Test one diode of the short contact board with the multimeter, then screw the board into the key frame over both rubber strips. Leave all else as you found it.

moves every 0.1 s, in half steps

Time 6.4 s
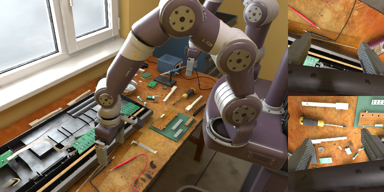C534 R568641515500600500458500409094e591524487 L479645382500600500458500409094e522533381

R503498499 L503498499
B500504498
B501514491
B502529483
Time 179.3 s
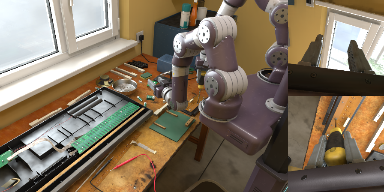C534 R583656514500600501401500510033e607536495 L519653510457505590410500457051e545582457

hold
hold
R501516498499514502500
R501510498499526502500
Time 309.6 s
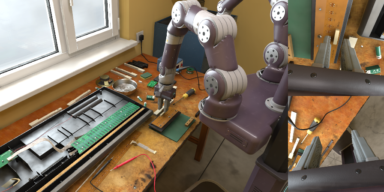C534 R608629556500600500600500508060e627529505 L532679482499600500420500560024e542556463

hold
hold
hold
R485506493500504500500 L501480498
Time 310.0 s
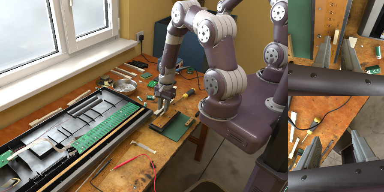C534 R607629556500600500600500507060e627529505 L532679482500600500420500560024e542556463

R470514488500510500500 L499460497
R447526482500516500500 L498436499501500498500
R429536476500520500500 L497420497
R415544470500524500500 L488416488501492498500
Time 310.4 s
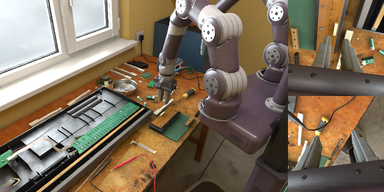C534 R595636553501600500600499495060e621532506 L531665482500600501420500560024e544546457

R410548465502526501500 L473424477500482500526
R412546462502526501500 L455450464498470499500
R418544458501526503500 L438474452498458499500
R418544454499526502500 L429488439498450499500
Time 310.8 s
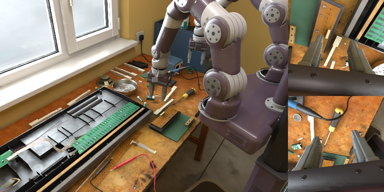C534 R577645545501600500597499476060e610538507 L521656475501600501408500539050e541538448

R418546449499526502500 L426492431498446499500
R420546444499524502500 L430494426497444501500
R424544441501524503500 L438496425499446502500
R425544437501526503500 L445494420499446502500
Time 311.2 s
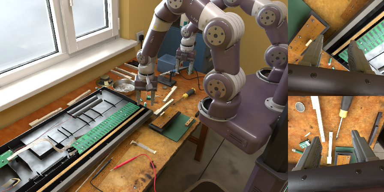C534 R560655534501600500591499459060e598546504 L507655460501600501400501501050e533537439

R430544433499526502500 L446494416497444501500
R433542430499524502500 L453494415497444501500
R439542432499522502500 L460494414497446501500
R449546439499520502500 L467494410497446501500
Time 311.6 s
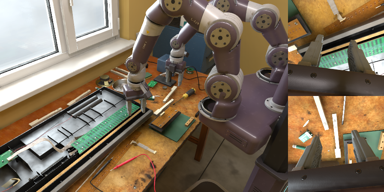C534 R546665520501600500583499444060e587554498 L497653442501600501407501462050e528536428

R459552450499516502500 L470494407497444501500
R475556469501510503500 L476494410497446501500
R490554484501506503500 L483494417497452501500
R498544495 L488494435497462501500
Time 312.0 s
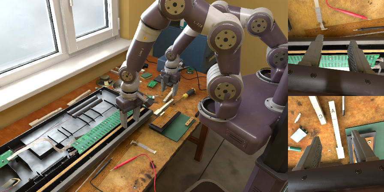C534 R541676514501600500579500438060e580563495 L492652424500600501427501432050e525535418

R503530499 L494496455497474501500
R502514501 L498498475498486499500
hold
hold
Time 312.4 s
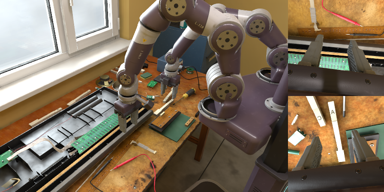C534 R541679514500600500579500438060e579566495 L491652420501600501433501426050e525535414

hold
hold
hold
R504498502 L504498502
L505498503
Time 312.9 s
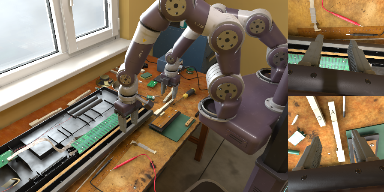C534 R541679514500600500579500439060e579566496 L491652420501600501433501426050e525535415

hold
hold
hold
R501504498500500500464
R501510498
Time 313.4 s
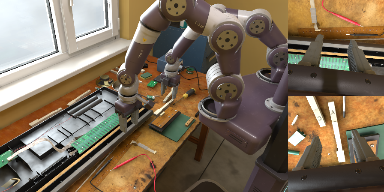C534 R541680514500600500579500438045e579566496 L492652420501600501433501426050e525535415

R499522497
R498534495
R497540492
R497540492
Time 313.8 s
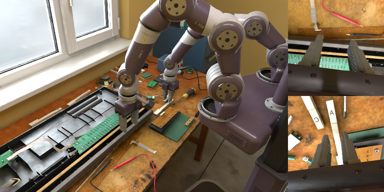C534 R540687513500600500579500438024e577572496 L491652420501600501433501426050e525535415

R498536495
R499530497
R501522498
R503518499
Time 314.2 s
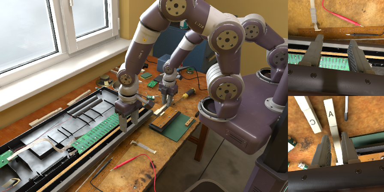C534 R540693512500600500579500439024e576578496 L492652420501600501433501426050e525535415

R502514501
R502510501500500500500
hold
hold
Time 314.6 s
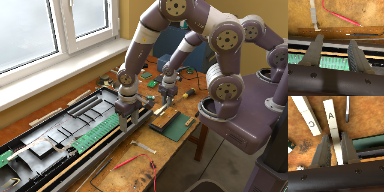C534 R540695513500600500579500439024e575580496 L491652420501600501433501426050e525535415

R503498499500500500476
hold
hold
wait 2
R503492499
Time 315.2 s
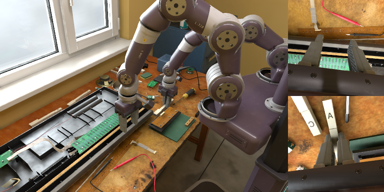C534 R540695513501600500579500439012e575580496 L492652420501600501433501426050e525535415

R503488499
R503480499
R503478499
R500480500
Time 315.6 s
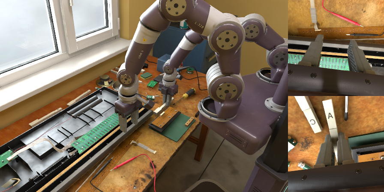C534 R540692512500600500579500439012e576577496 L492652420501600501433501426050e525535415

R500484500
hold
hold
hold
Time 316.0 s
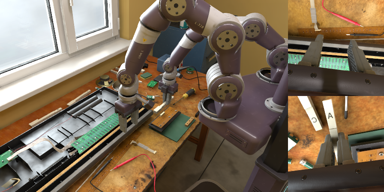C534 R540690512501600500579500439012e576576496 L492652420501600501433501426050e525535415

hold
R504484500
R508472502
R521462507
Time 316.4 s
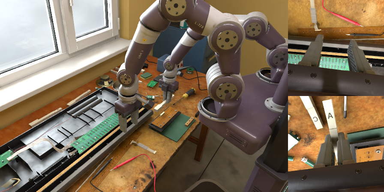C534 R541687513500600500579500439012e577573495 L491652420501600501433501426050e525535415

R537460515
R563470525
R586486533
R598496532
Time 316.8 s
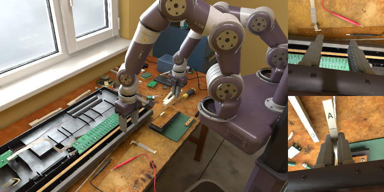C534 R554682518500600500579500439012e583565499 L492652420501600501433501426050e525535415

R598498527500502500500
R598498521
R598500516
R590506510
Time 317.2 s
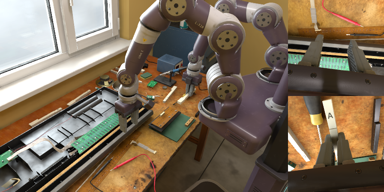C534 R574682522499600500578500438012e592560506 L492652420501600501433501426050e525535415

R579514505501502498500
R554530503
R530542501
R513544501
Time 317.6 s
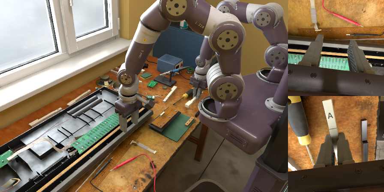C534 R583689523500600500578499437012e596563510 L492652420501600501433501426050e525535415

R504536500
R503526499
R503516499
R503510499
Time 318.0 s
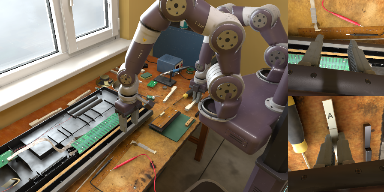C534 R584694523500600500578500437012e595569512 L492652420501600501433501426050e525535415

R501506498
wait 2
R502498501
hold
R502498501500500500514
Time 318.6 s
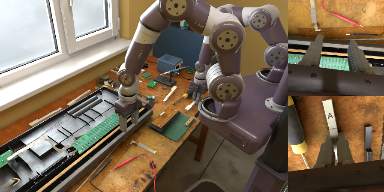C534 R584695523500600500578500437012e595570512 L492652420501600500433501426050e525535415

R503498499500500500512
hold
hold
hold
R502490501
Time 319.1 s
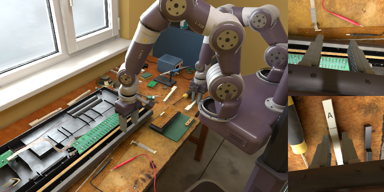C534 R584695523500600500578500437024e595570512 L492652420501600500433501426050e525535415

R502476501
R503454499
R503436497
R507418494
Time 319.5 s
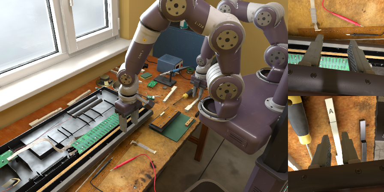C534 R584684523500600500578500437024e597562510 L492652420501600500433501426050e525535415

R512406488500500500536
R526402477
R538406465
R547410455
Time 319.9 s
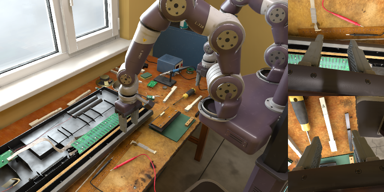C534 R589665517499600501578501437060e605544502 L492652420501600500433501426050e525535415

R547416455
R540436466
R528460478
R515480487
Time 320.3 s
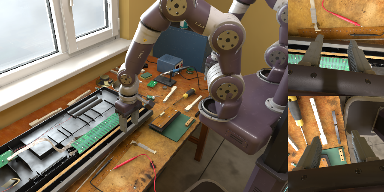C534 R596653511500600501578501437060e615532492 L492652420501600501433501426050e525535415

hold
hold
hold
R503498499
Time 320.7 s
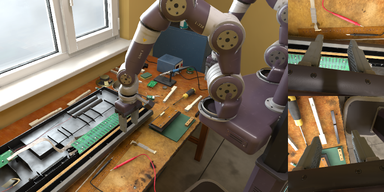C534 R596653511500600500578500437060e616531492 L492652420501600500433501426050e525535415

hold
hold
hold
hold
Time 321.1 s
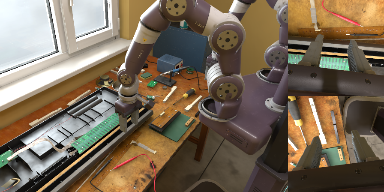C534 R596653511500600500578500437060e616531491 L492652420501600501433501426050e525535415

hold
hold
hold
hold
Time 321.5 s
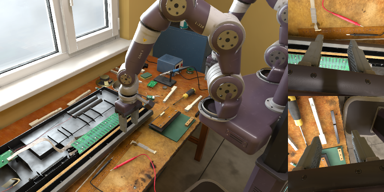C534 R596653511500600500578500437060e616531491 L492652420501600500433501426050e525535415

done
